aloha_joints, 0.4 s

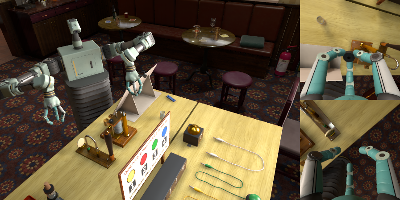R joints 95 61 -80 125 -138 116 -25, 465 -300 210, 33 -7 -94, -62 -77 -16, 53, tips 0 -34 146, 30 17 147, -30 17 146. L joints 119 37 -107 99 -110 96 10, 553 191 276, 27 0 -96, 90 -35 25, 23, tips 0 17 146, 18 -11 146, -17 -10 146. Torso joints 317. Base. Camera 1637 -286 1085, -71 38 -59, 49 87 -3
[2.076, 0.645, -1.861, 1.728, -1.921, 1.676, 0.181, 0.16, 0.000, 0.017, 0.146, 0.018, -0.011, 0.146, -0.017, -0.010, 0.146, 1.653, 1.058, -1.405, 2.186, -2.413, 2.033, -0.441, 0.37, 0.000, -0.034, 0.146, 0.030, 0.017, 0.147, -0.030, 0.017, 0.146, 0.317, 0.000, 0.000, 0.000]

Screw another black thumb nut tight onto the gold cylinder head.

[1.894, 0.403, -1.784, 1.526, -1.868, 1.776, 0.892, 0.05, 0.000, 0.007, 0.141, 0.003, -0.001, 0.137, -0.002, -0.004, 0.139, 1.653, 1.059, -1.404, 2.188, -2.412, 2.033, -0.440, 0.38, 0.000, -0.034, 0.146, 0.030, 0.017, 0.147, -0.030, 0.017, 0.146, 0.317, 0.000, 0.000, 0.000]
